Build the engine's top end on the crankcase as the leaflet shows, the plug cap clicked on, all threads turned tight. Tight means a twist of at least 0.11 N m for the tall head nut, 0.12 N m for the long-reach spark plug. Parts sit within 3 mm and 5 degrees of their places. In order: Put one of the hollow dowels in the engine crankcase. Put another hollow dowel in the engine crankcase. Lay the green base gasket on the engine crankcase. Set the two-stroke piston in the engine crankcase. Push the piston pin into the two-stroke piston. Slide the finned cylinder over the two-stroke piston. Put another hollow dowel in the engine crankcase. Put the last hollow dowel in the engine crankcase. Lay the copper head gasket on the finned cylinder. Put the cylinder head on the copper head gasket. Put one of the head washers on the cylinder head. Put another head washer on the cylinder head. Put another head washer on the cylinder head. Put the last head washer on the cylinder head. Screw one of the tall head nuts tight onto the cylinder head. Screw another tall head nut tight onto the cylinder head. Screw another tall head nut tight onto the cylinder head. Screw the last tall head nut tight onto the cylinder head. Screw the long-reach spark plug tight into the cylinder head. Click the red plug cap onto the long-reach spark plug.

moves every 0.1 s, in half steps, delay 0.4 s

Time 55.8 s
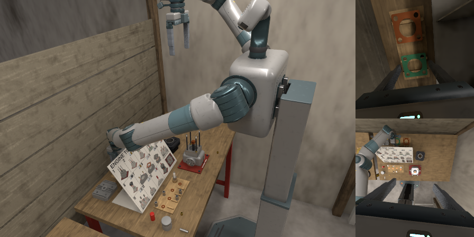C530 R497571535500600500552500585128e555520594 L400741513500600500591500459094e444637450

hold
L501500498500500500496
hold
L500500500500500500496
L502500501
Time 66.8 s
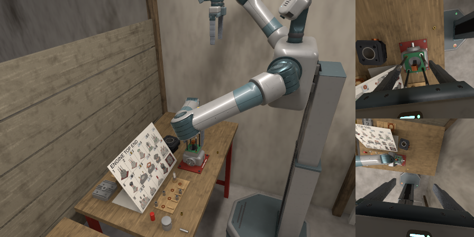C530 R547571576500600500543500590128e599520642 L509707531500600501591500459098e499623448

L461494381498520499500
L455524365498532499500
L452536360500538500468e553484370
L453542358500542500500e559480373
L453542358500544500500
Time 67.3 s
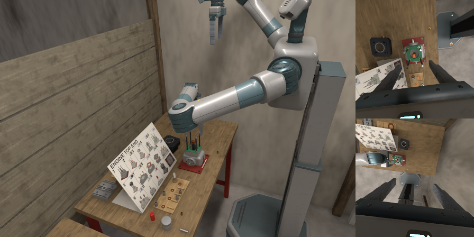C530 R547571576500600500543500590128e599520642 L507685524500600501591501458098e498610439

L453542358500544500500
L451542357499544502500
L451542355499544502500
L451542355498544501500
L451542355498546501500
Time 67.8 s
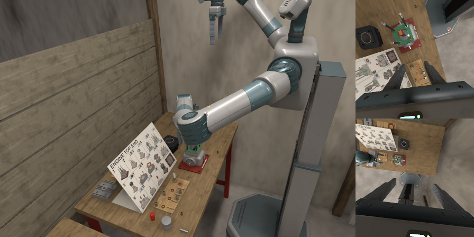C530 R547571576500600500543500590128e599520642 L498691498500600501578500438066e508607415

L453542358498546501500
L453542358499546502500
L451542357500544500500
L451542357500544500500
L451542357499544502500
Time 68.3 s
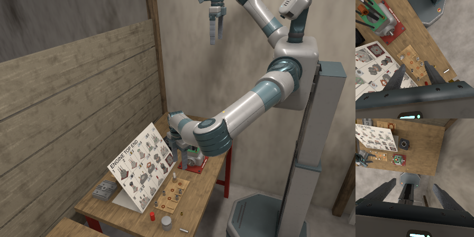C530 R547571576500600500543500590128e599520642 L489698473500600501559500419066e521604397

L452546360499544502500
L453552364499544502500
L460570383498544501500e499510502
L470588408498542501500e488520513
L481590441498534501500
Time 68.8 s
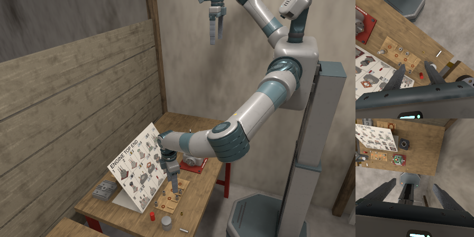C530 R547571576500600500543500590128e599520642 L479707443501600501530501405066e530601387

L490576468499524502500
L496550484499514502500
hold
L502510499
hold
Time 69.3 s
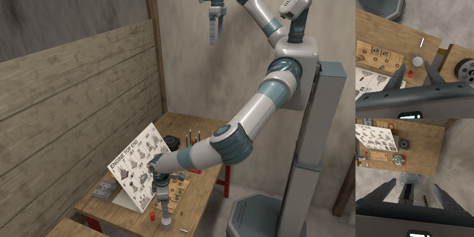C530 R547571576500600500543500590128e599520642 L472721422501600501503501400066e531604387

hold
hold
hold
hold
hold
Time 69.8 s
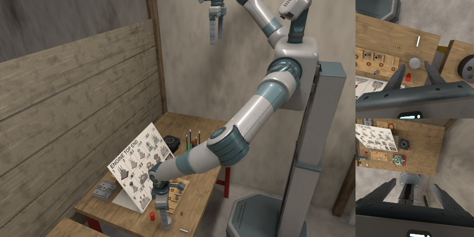C530 R547571576500600500543500590128e599520642 L471727420500600500497500400066e529606389

hold
L502520501500492500500
L502540501499486502500
L502552501500486500500
L502550501
L502536501
hold
L502508501
hold
